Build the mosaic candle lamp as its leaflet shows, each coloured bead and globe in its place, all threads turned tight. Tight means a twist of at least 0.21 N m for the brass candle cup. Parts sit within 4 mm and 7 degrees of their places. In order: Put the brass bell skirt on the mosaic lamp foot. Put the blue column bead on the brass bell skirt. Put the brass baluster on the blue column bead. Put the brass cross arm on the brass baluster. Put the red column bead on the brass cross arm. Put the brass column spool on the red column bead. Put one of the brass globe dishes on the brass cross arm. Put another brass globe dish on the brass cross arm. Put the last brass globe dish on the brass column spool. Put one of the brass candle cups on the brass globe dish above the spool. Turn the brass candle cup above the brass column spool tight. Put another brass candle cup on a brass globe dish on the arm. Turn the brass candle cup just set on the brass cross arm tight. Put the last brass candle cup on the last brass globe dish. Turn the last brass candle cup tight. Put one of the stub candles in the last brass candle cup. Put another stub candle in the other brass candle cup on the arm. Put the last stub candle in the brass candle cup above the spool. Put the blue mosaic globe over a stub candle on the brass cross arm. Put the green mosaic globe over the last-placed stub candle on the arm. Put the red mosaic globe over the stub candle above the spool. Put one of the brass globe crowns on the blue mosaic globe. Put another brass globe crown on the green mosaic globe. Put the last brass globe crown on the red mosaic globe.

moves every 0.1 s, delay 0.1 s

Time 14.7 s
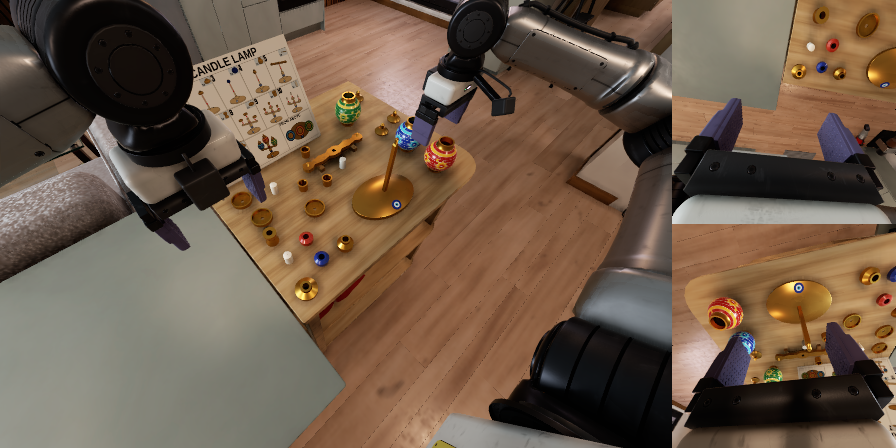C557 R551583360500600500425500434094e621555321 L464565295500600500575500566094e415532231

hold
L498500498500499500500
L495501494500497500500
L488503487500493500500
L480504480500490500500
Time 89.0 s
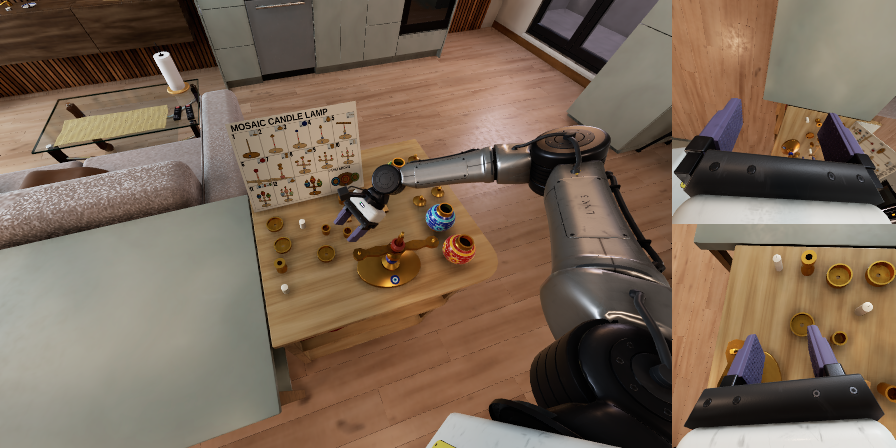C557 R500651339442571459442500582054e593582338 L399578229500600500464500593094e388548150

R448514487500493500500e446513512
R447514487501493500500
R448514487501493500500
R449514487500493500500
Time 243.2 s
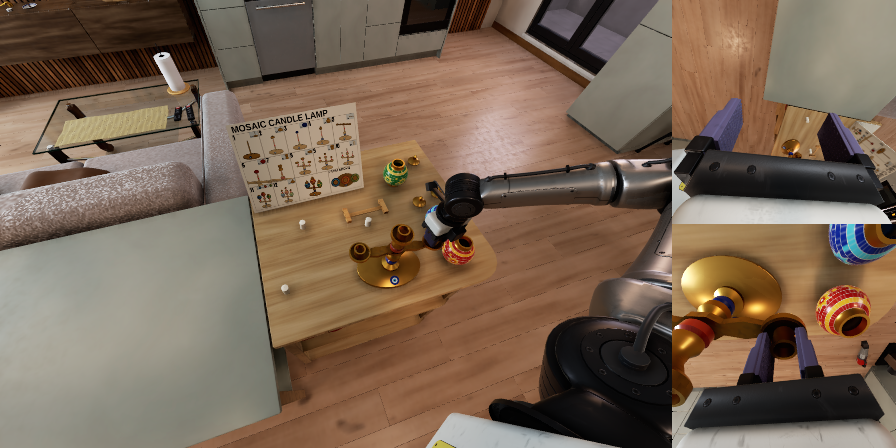C557 R567651336500600500598500522029e635568311 L399580229500600500464500593094e387549150

R500500500500556500500
R500500500500556500500
R500500500500555500500
R501500500500555500500
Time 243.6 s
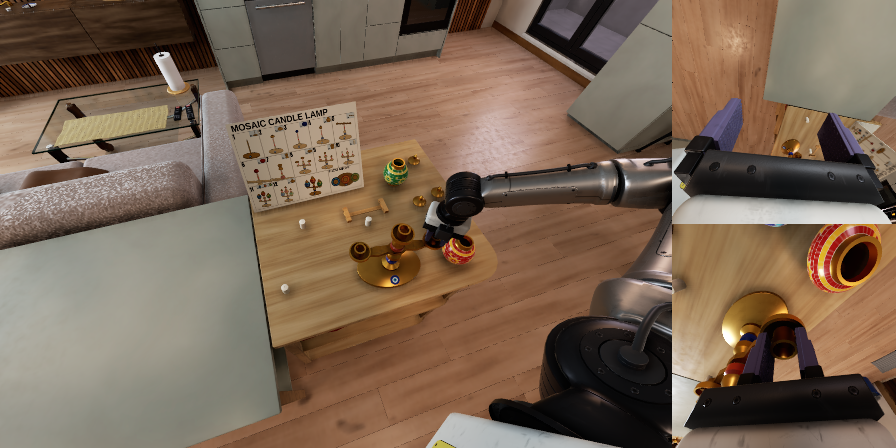C557 R567650336500600500582500443029e635567311 L399579229500600500464500593094e387549150

R501500500500556500500
R501500500500556500500
R501500500500556500500e501503498 Le500499500
R501500500500555500500
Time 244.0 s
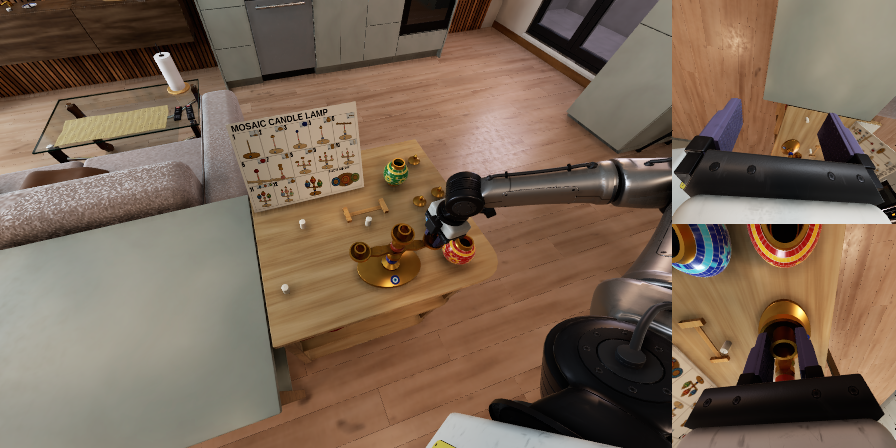C557 R567650336500600500524500403029e635567311 L399579229500600500464500593094e388549150

R501500500500556500500
R501500500500556500500
R501500500500555500500
R501500500500555500500
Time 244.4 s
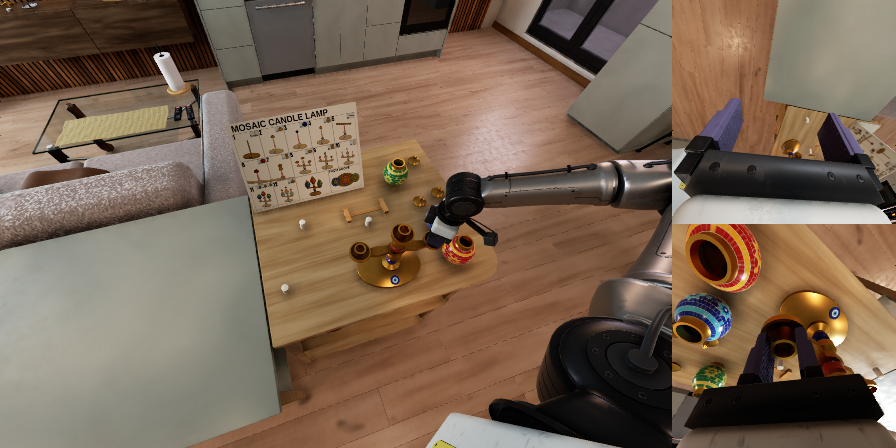C557 R567650336500600500445500416029e636568310 L399579229500600500464500593094e388549150

R501500500500556500500
R501500500500556500500
R501500500500555500500
R501500500500555500500
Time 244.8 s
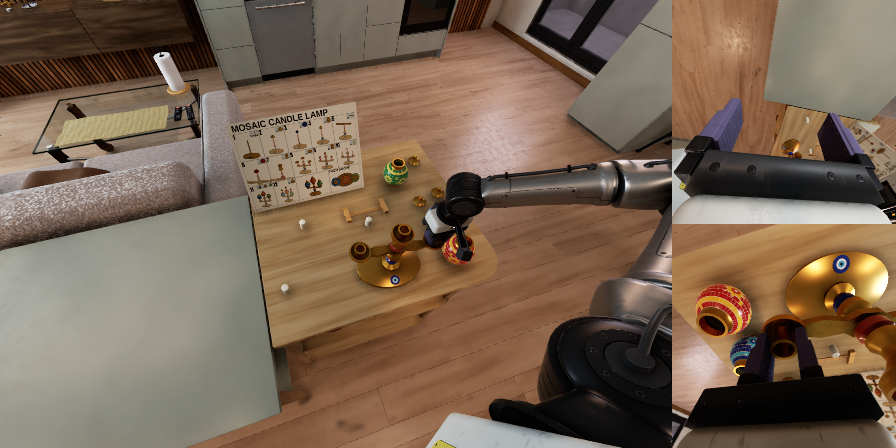C557 R567650336500600500400500494029e636567310 L399579229500600500464500593094e388549150

R501500500500556500500e501504499 Le500499500
R500500500500556500500
R500500500500555500500
R500500500500556500500
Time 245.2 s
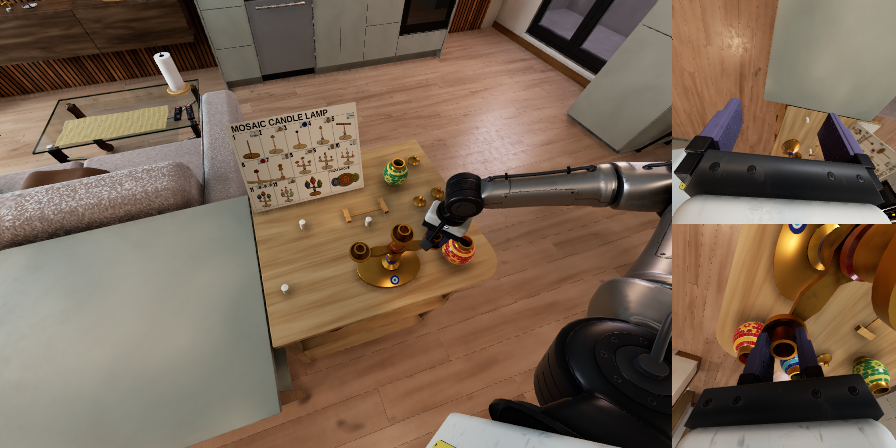C557 R567651336500600500421500561029e636568310 L399579229500600500464500593094e388549150

R500500500500556500500
R500500500500555500500
R500500500500543500500
R500500500500521500500
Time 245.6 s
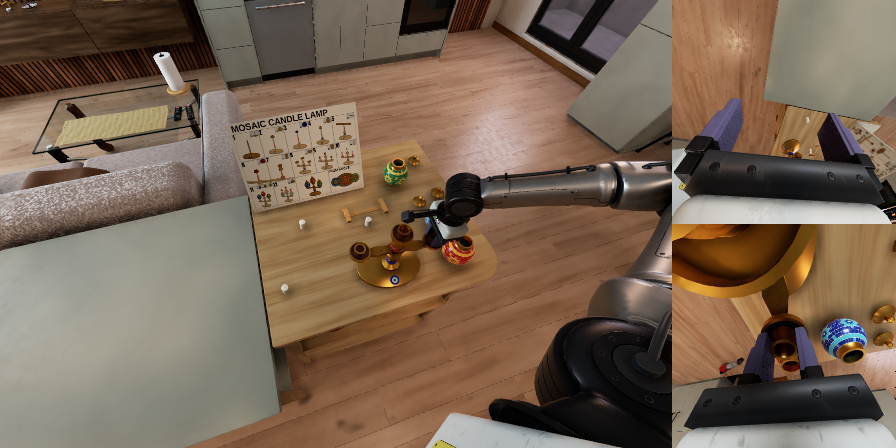C557 R567651336500600500494500600029e636568310 L399579229500600500464500593094e387549150

R500500500500506500500
hold
hold
R500500500500500500510
R500500500500500500509
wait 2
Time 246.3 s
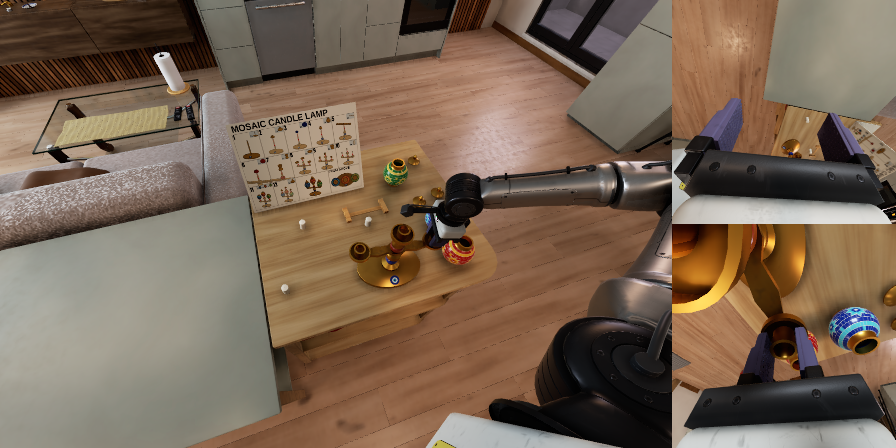C557 R567651336500600500500500600029e636568310 L399579229500600500464500593094e387549150

hold
hold
R500500500500488500500
R500500500500466500500
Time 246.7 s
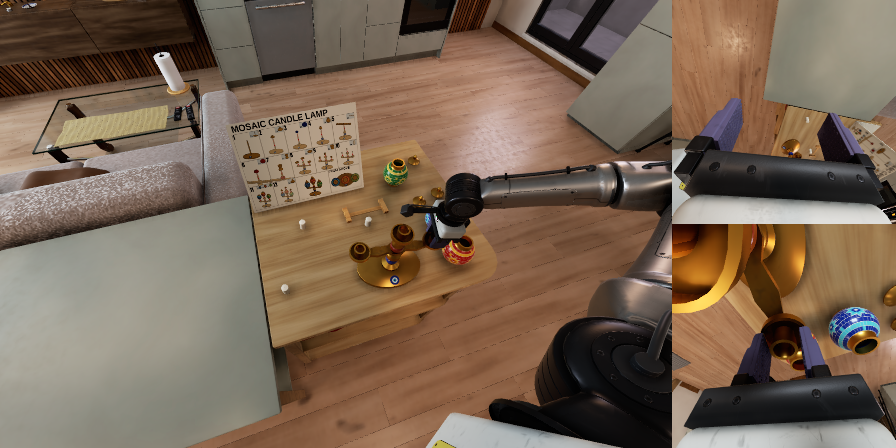C557 R567651336500600500498500600038e636568310 L399579229500600500464500593094e387549150

R500500500500450500500
R500500500500445500500
R500500500500444500500e501502500
R500500500500444500500
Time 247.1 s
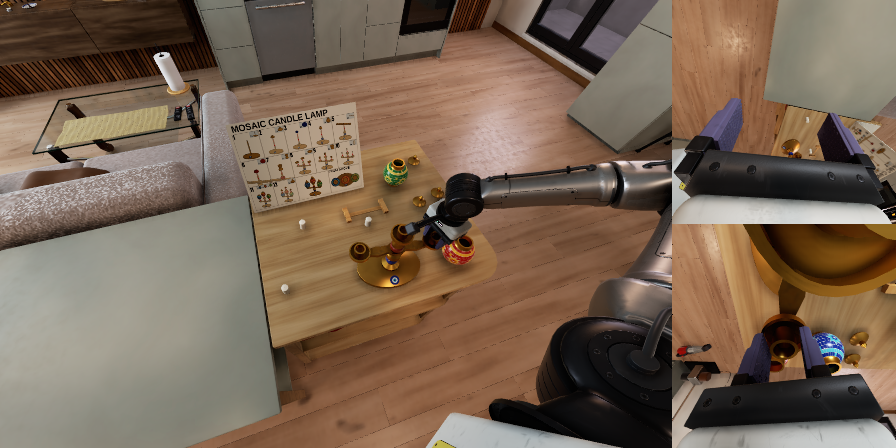C557 R567651336500600500432500574038e636568310 L399579229500600500464500593094e388549150

R500500500500445500500
R500500500500444500500
R500500500500444500500
R500500500500444499500
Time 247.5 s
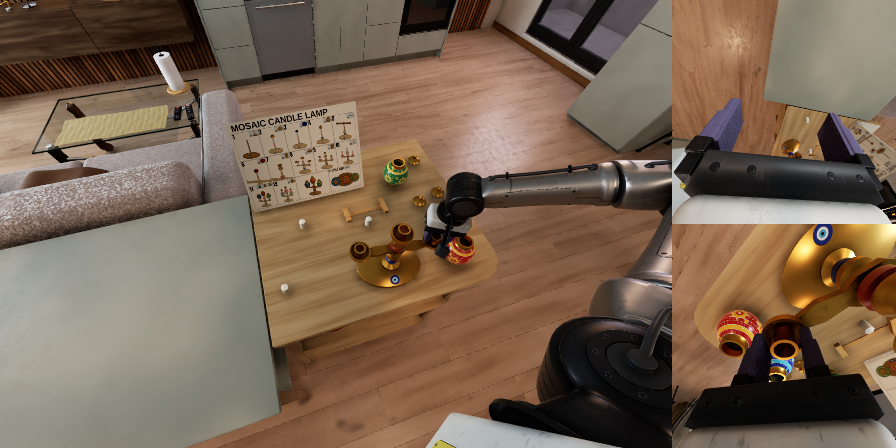C557 R567650336500600500400500500038e636567310 L399579229500600500464500593094e388549150

R500500500500445499500
R500500500500445500500
R500500500500444500500
R500500500500444500500e501503499 Le499500500
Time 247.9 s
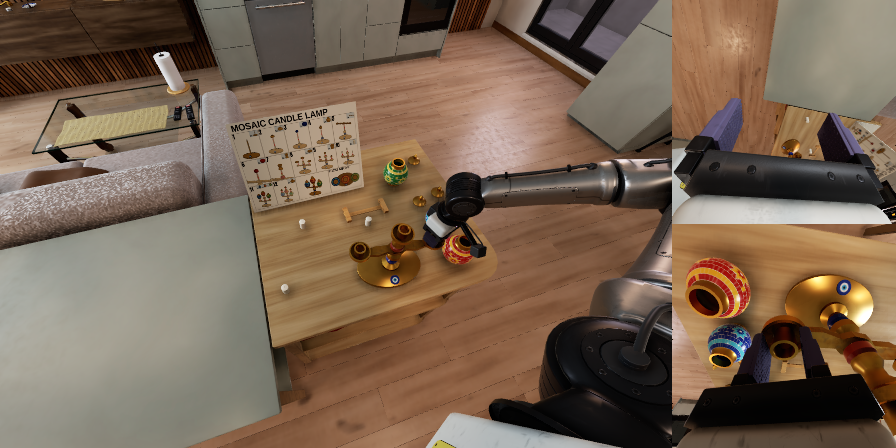C557 R567650336500600500425500434038e635567310 L399579229500600500464500593094e388549150

R500500500500445500500
R499500501500444500500
R501501499500444499500
R500499500500444500500
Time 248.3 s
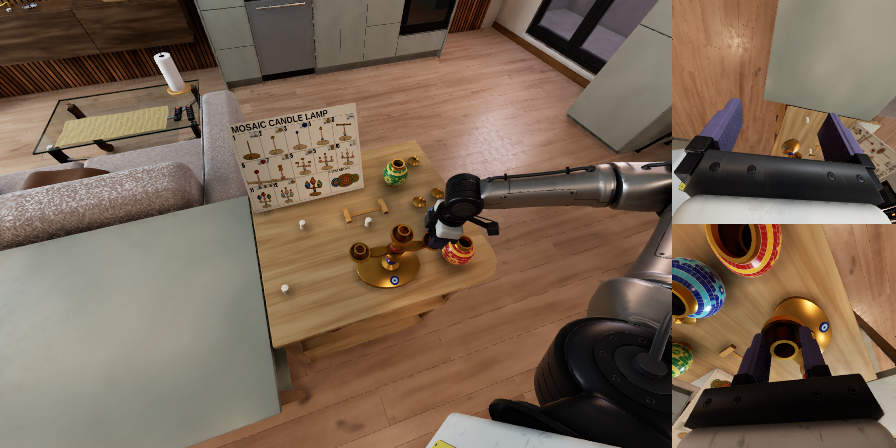C557 R565651338500600500507500400038e634568313 L397580232500600500465500593094e385549152

R500500500500445500500
R500500500500445500500
R500500500500444500500
R500500500500444500500
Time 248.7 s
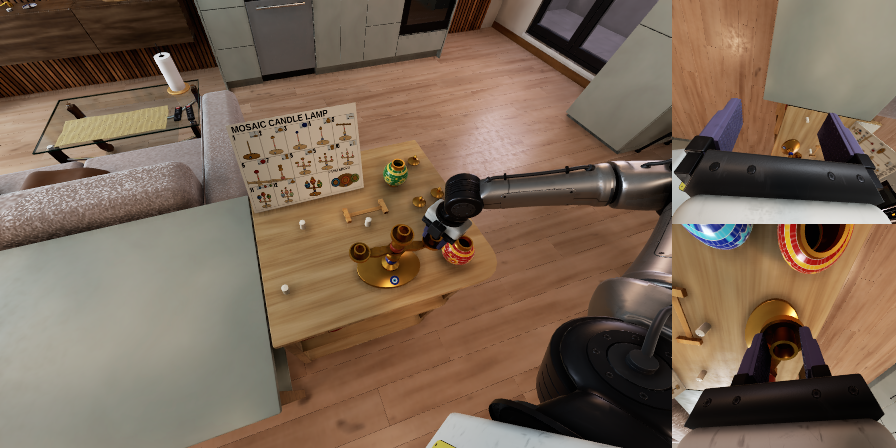C557 R567651336500600500578500438038e635568311 L399580229500600500464500593094e387550150

R500500500500444500500
R500500500500445500500
R500500500500445500500e501501499
R500500500500444500500 Le501497499
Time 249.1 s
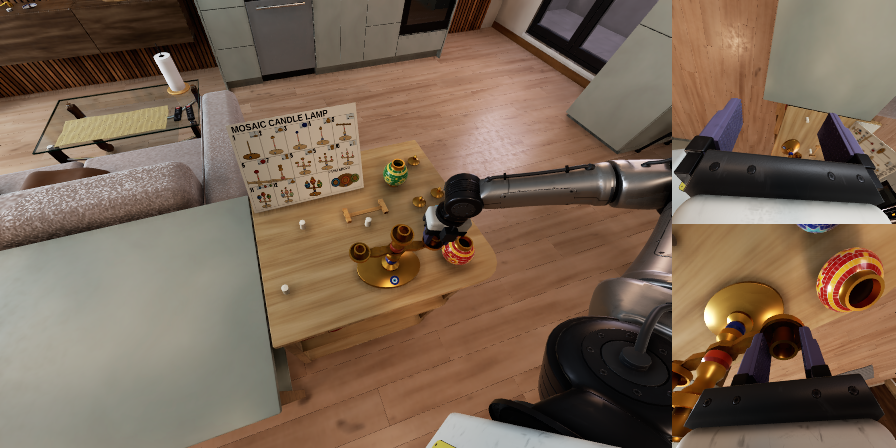C557 R567651336500600500599500515038e635568311 L399580229500600500464500593094e387550150

R500499500500444500500
R500500500500445500500
R500501500500457500500e502502499
R500500500500479500500
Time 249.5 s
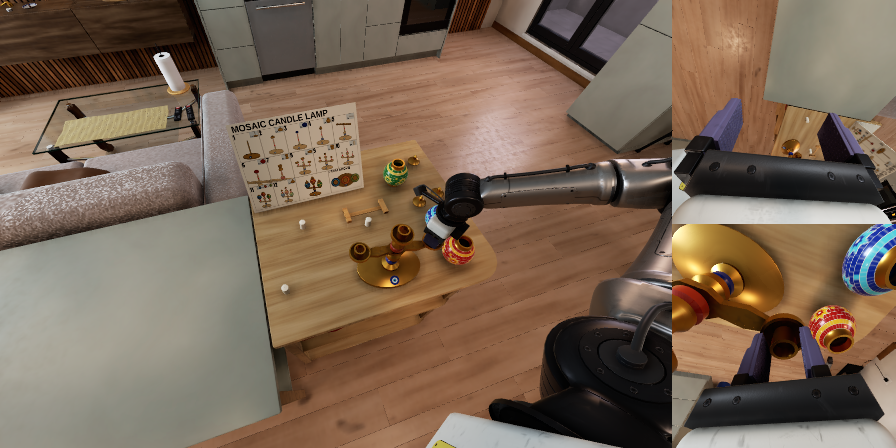C557 R567651336500600500557500582038e635567311 L399580229500600500464500593094e388549150

hold
R500499500500500500500
hold
R500500500500500500462
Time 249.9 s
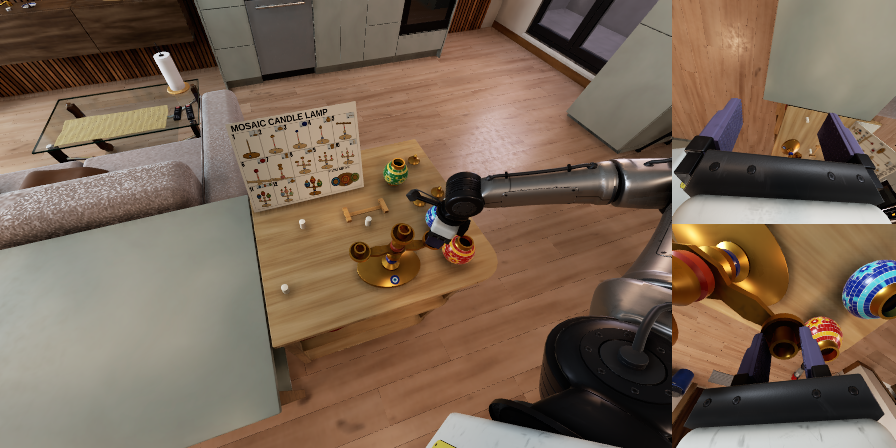C557 R567650336500600500549500587038e635567310 L399579229500600500464500593094e388548150

hold
hold
hold
hold
hold
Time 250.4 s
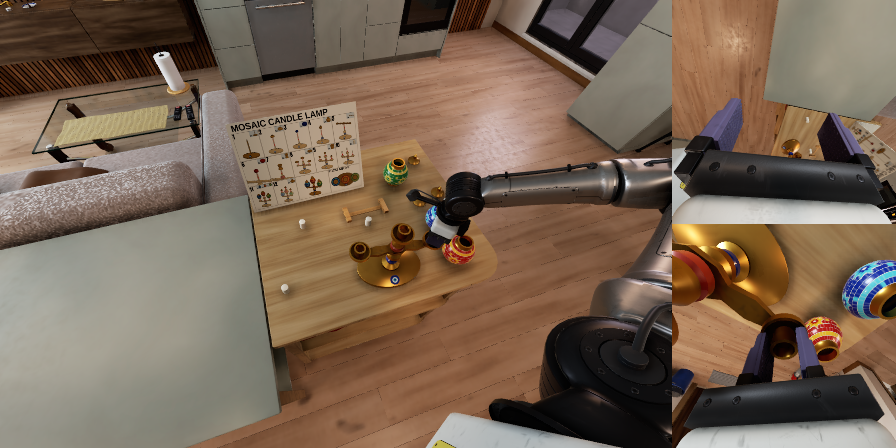C557 R567650336500600500549500587030e635567311 L399579229500600500464500593094e388548150

hold
hold
R500500500500512500500
R500500500500534500500
R500501500500550500500
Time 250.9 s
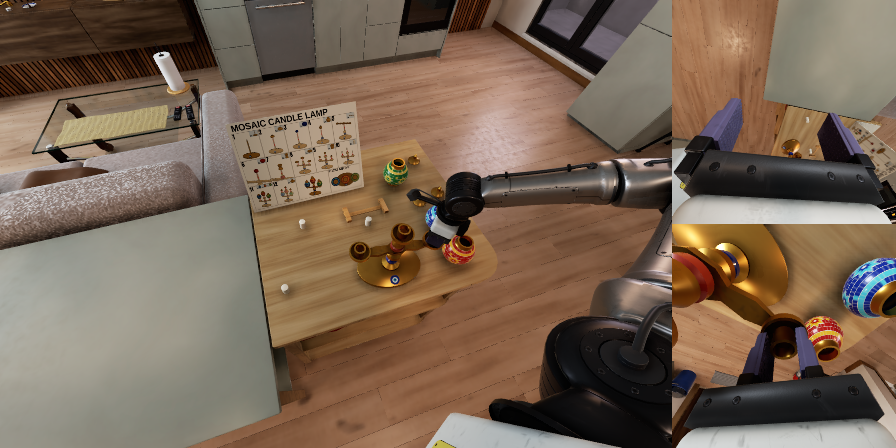C557 R567650336500600500560500580029e635567311 L399579229500600500464500593094e388548150

R500501500500555500500
R500501500500555500500
R500500500500556500500
R500500500500556500500
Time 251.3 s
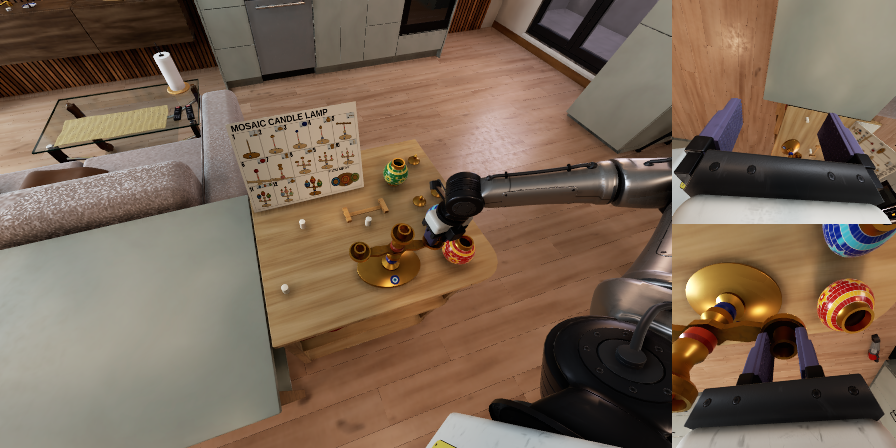C557 R567650336500600500598500522029e635567311 L399579229500600500464500593094e388548150

R500500500500556500500
R500500500500556500500
R500501500500555500500e502503498 Le499500500
R500501500500555500500
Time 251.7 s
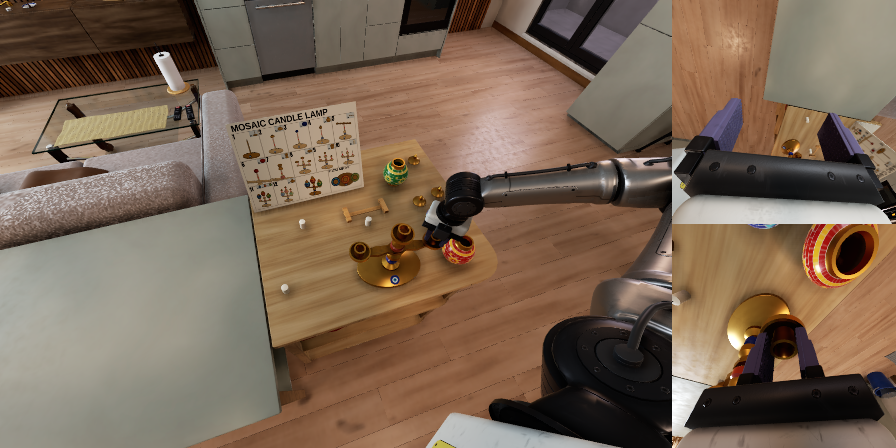C557 R567650336500600500576500435029e635567311 L399579229500600500464500593094e388548150

R500500500500556500500
R501501500500556500500
R501501500500556500500
R501501500500556500500
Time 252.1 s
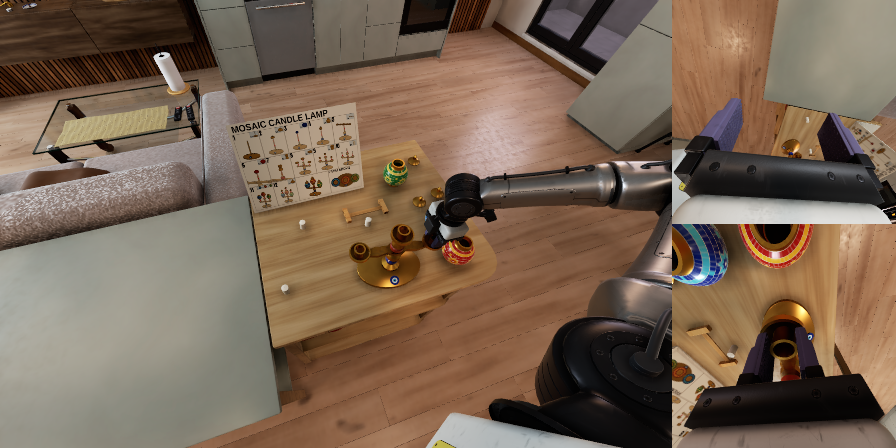C557 R567651336500600500504500400029e635568310 L399580229500600500464500593094e387549150

R500501500500556500500
R500501500500556500500
R501501500500556500500
R501500500500555500500
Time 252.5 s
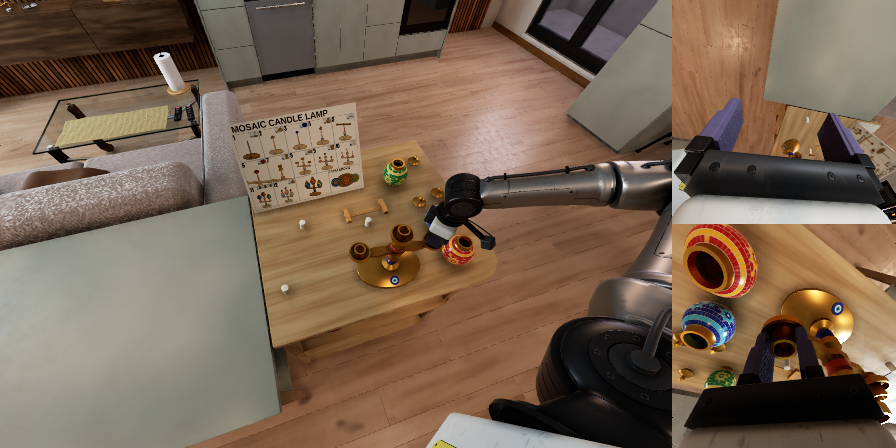C557 R567651336500600500437500423029e635568311 L399580229500600500464500593094e387549150

R501500500500556500500e501502500
R500501500500556500500
R500500500500555500500
R500501500500555500500
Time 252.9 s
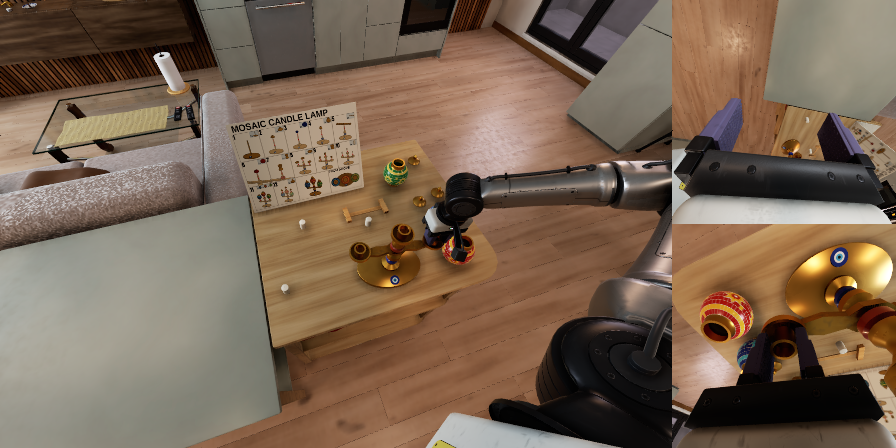C557 R567651336500600500400500504029e636568310 L399579229500600500464500593094e387549150

R500501500500556500500
R500501500500556500500
R500501500500555500500e501503499 Le500499500
R500501500500555500500
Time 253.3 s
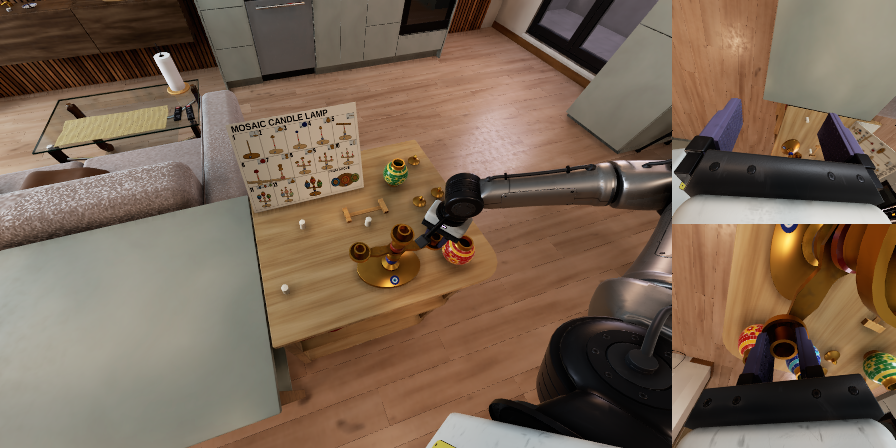C557 R567651336500600500435500576029e636568310 L399579229500600500464500593094e387549150

R500500500500556500500
R500500500500544500500
R500500500500522500500
hold
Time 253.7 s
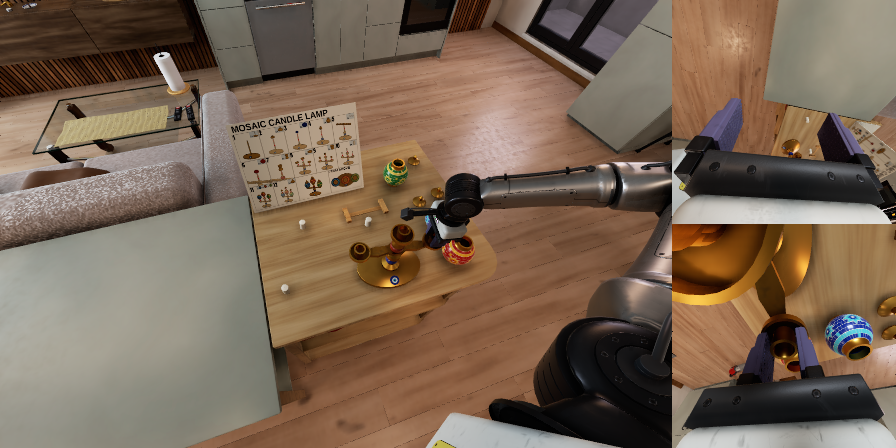C557 R567651336500600500499500600029e636569310 L399580229500600500464500593094e387549150

hold
R500500500500500500510
R500500500500500500509
hold
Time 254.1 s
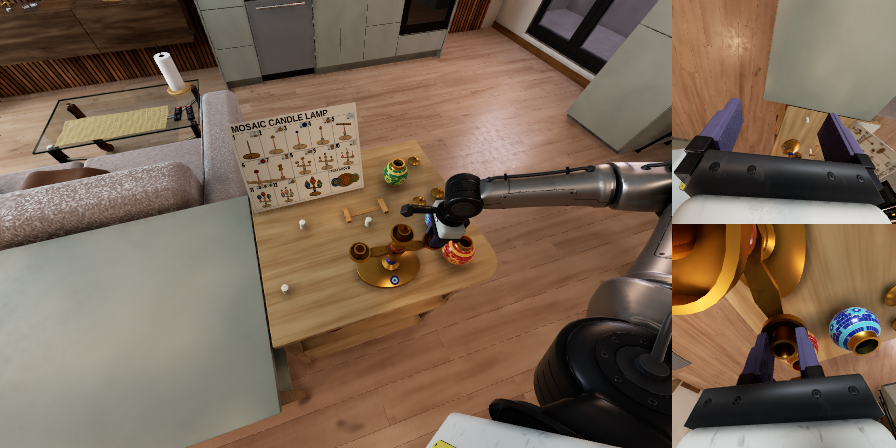C557 R567651336500600500500500600034e636569310 L399580229500600500464500593094e387549150

hold
R500500500500496500500
R500500500500478500500
R500500500500458500500
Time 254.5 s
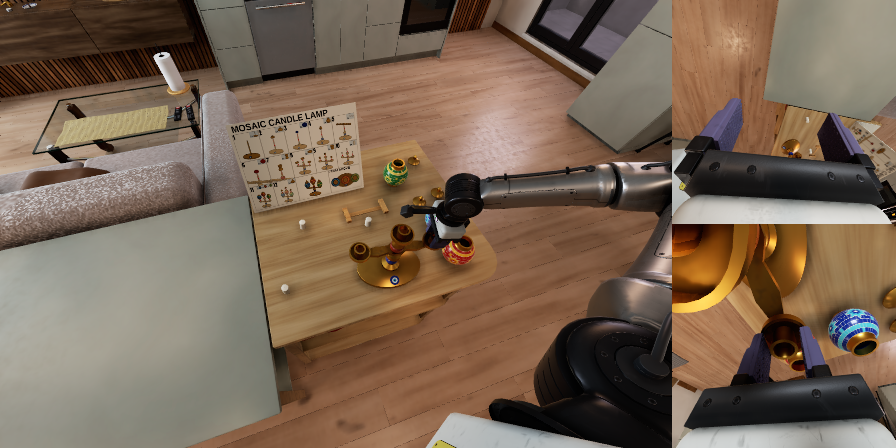C557 R567651336500600500487500599038e636569310 L399580229500600500464500593094e387549150

R500500500500449500500
R500500500500447500500
R500500500500447500500
R500500500500447500500
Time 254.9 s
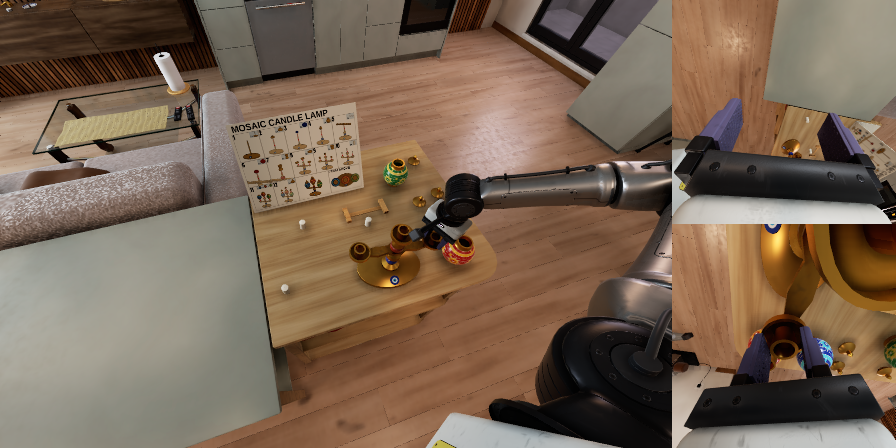C557 R567651336500600500421500562038e635568310 L399580229500600500464500593094e387549150

R500500500500447500500e501501500
R500500500500447500500
R500500500500447500500
R500500500500447500500
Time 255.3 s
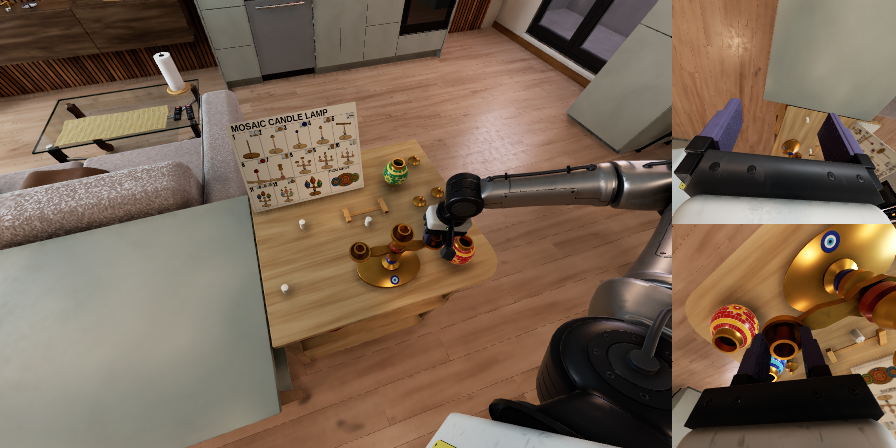C557 R567650336500600500401500488038e636568310 L399579229500600500464500593094e387549150

R500500500500447500500
R500500500500447500500
R500500500500447500500
R500500500500447499500e501503499 Le500499500
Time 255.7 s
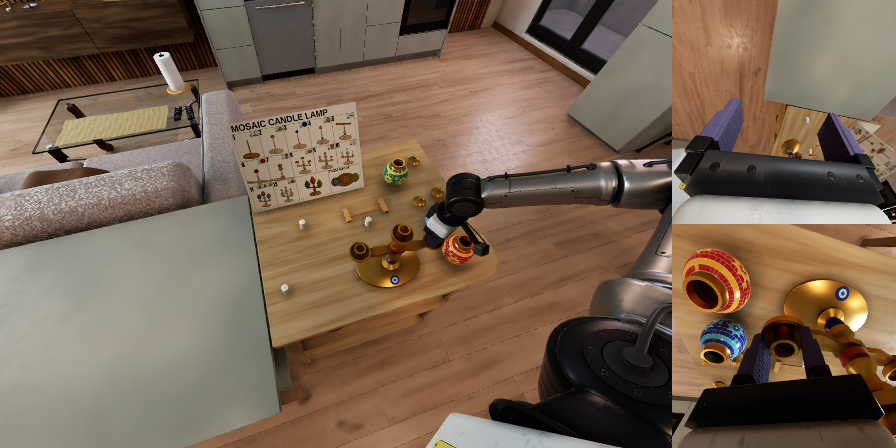C557 R567651336500600500431500428038e635567310 L399579229500600500464500593094e387549150

R500500500500447500500
R500500500500447500500
R501501500500447500500
R500500500500447500500
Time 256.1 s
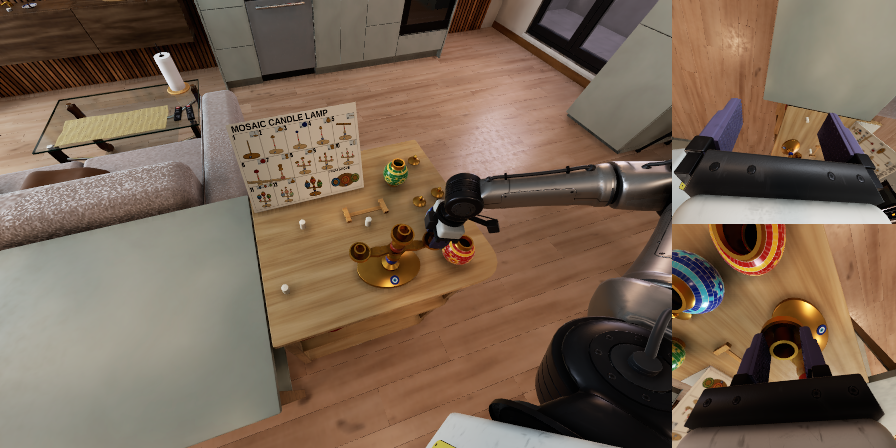C557 R567651336500600500503500400038e636568310 L399579229500600500464500593094e387549150

R500500500500447500500
R500500500500446500500
R500500500500447500500
R500500500500447500500
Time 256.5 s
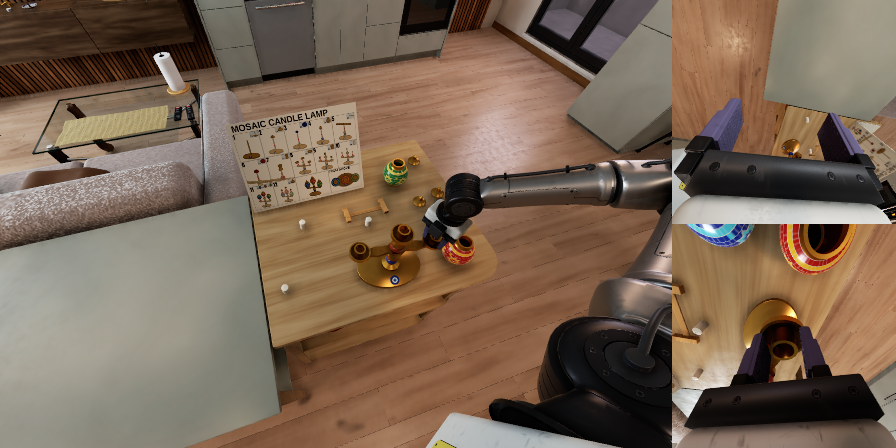C557 R567651336500600500579500439038e635567311 L399579229500600500464500593094e387549150

R500500500500447500500
R500500500500447500500
R500500500500447500500
R500500500500447501500e502502499
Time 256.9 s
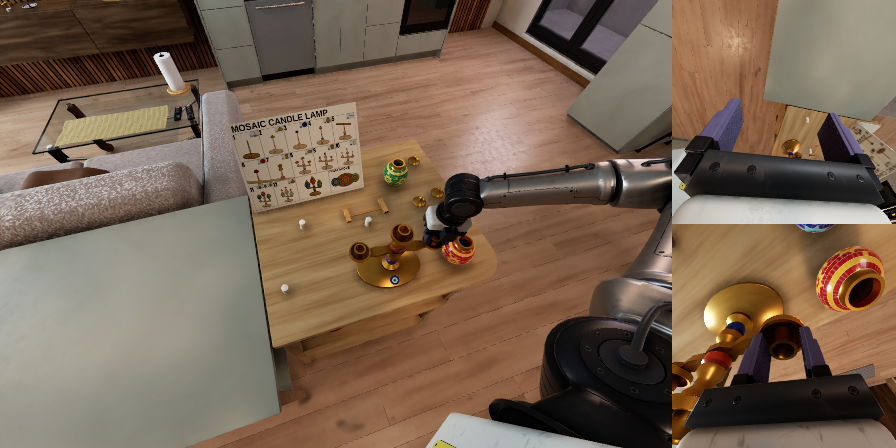C557 R567651336500600500599500513038e635567311 L399579229500600500464500593094e387549150

R500500500500447500500
R500499500500450500500
R500500500500469500500
R500500500500489500500
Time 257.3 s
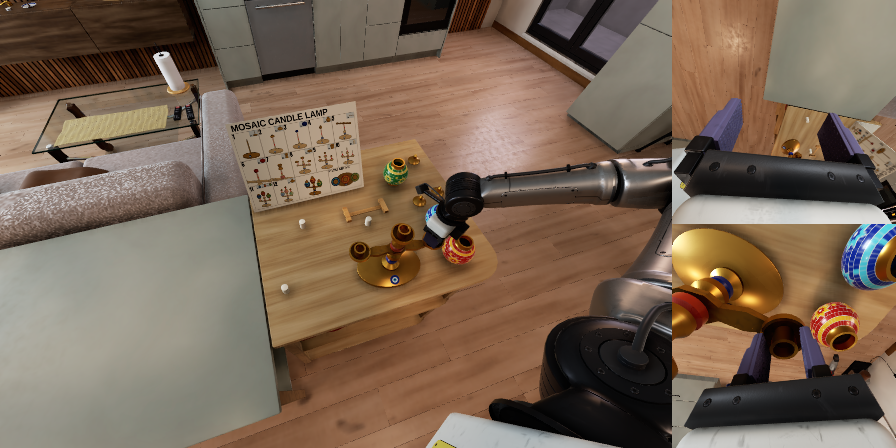C557 R567650336500600500570500571038e635567311 L399579229500600500464500593094e387549150

R500500500
hold
R500500500500500500462
hold
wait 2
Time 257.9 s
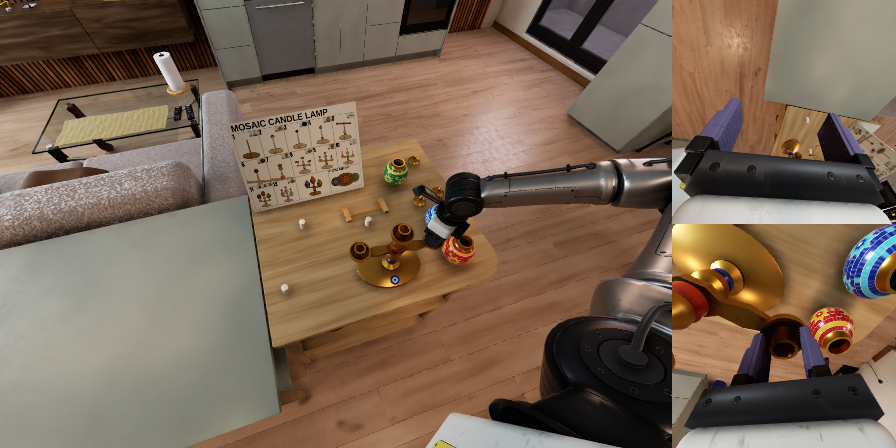C557 R567650336500600500569500572037e635567311 L399579229500600500464500593094e388549150

hold
hold
R500500500500504500500
R500500500500523500500
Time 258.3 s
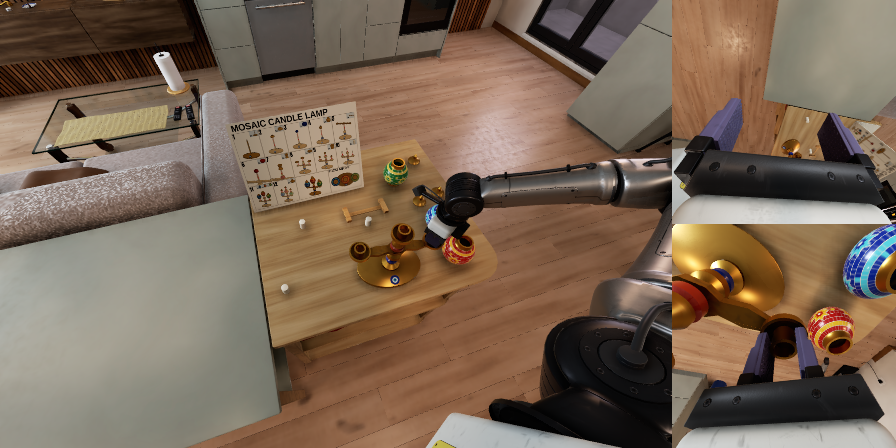C557 R567650336500600500569500572029e635567311 L399579229500600500464500593094e388549150

R500500500500544500500
R500500500500553500500
R500500501500554500500
R500500501500555500500
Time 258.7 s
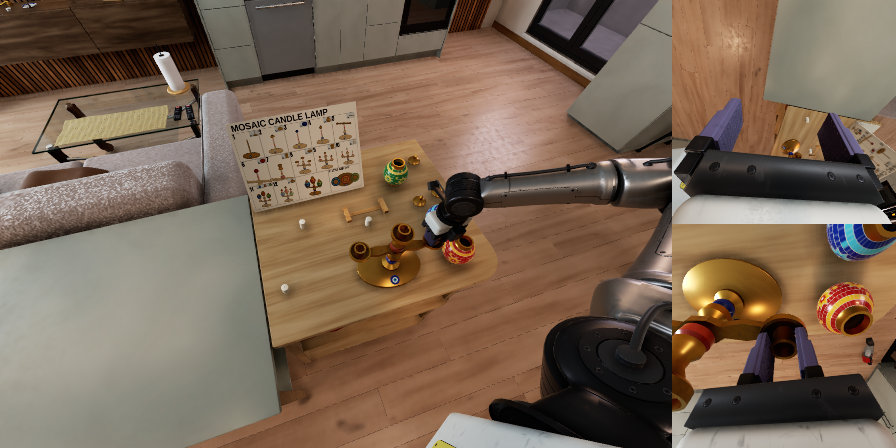C557 R567650336500600500596500527029e635567311 L399579229500600500464500593094e388549150

R500500501500556500500
R501500501500555500500
R501500501500555500500e502503498 Le499500500
R501500501500556500500
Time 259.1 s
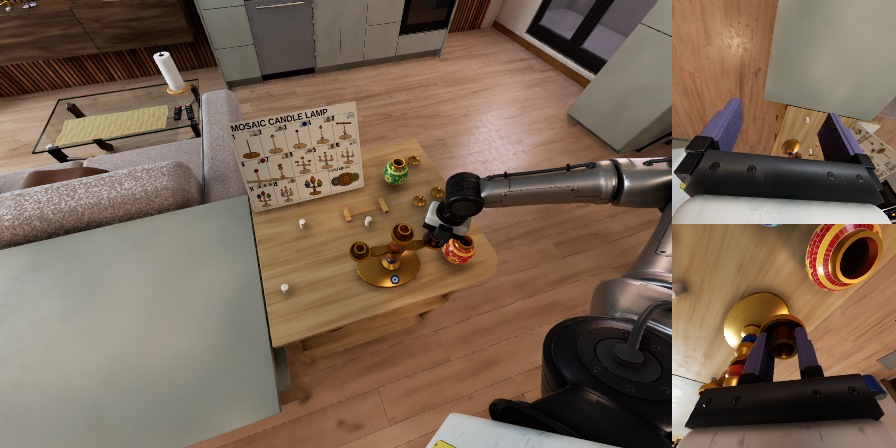C557 R567650336500600500580500441029e635567311 L399579229500600500464500593094e387549150

R501500500500557500500
R501500500500556500500
R501500500500555500500
R501500500500556500500
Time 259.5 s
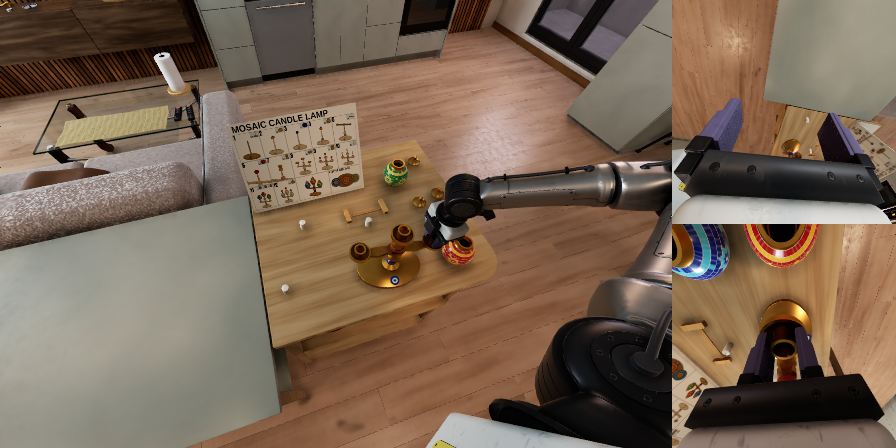C557 R565651338500600500511500401029e634568313 L397580232500600500465500593094e385549152

R501500500500556500500
R500500500500556500500
R500500500500556500500
R500500500500556500500
